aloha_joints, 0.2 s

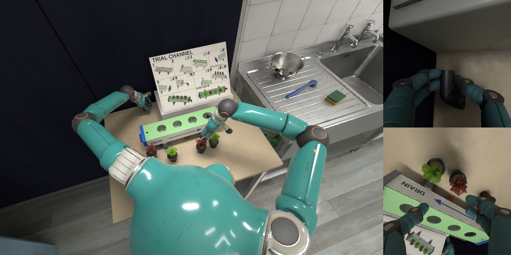R joints 99 30 -72 104 -94 71 101, 380 118 175, 8 33 -94, -99 10 -5, 64, tips 0 -41 146, 12 40 147, -12 40 147. L joints 26 83 -31 78 -90 45 -142, 501 578 26, 49 -3 -87, -67 -66 -35, 20, tips 0 19 145, 12 -18 146, -12 -18 146. Torso joints 480. Base. Camera -119 -67 933, 51 28 -81, 45 -89 -2
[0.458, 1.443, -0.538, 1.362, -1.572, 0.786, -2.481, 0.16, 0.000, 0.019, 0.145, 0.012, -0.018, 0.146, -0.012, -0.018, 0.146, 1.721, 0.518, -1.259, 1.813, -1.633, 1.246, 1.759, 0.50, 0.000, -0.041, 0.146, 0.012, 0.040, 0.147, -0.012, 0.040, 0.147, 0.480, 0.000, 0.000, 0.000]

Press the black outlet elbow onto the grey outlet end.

[0.455, 1.494, -0.533, 1.420, -1.587, 0.799, -2.389, 0.04, 0.000, 0.004, 0.140, 0.012, -0.007, 0.142, -0.012, -0.007, 0.143, 1.720, 0.518, -1.259, 1.814, -1.633, 1.245, 1.759, 0.51, 0.000, -0.041, 0.146, 0.012, 0.039, 0.147, -0.012, 0.040, 0.147, 0.480, 0.000, 0.000, 0.000]
